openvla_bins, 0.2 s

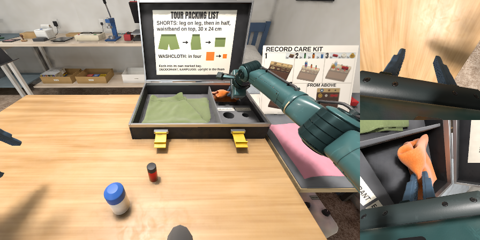R 237 -130 743, -1 18 98, 1 -98 18, 11. L -381 80 338, 0 53 85, 0 85 -53, 60. Base. Head 0 38. Camera 1210, 0 -79 -62

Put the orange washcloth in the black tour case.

130 133 124 121 128 128 14 128 128 128 128 128 128 139 128 128 128 128 128
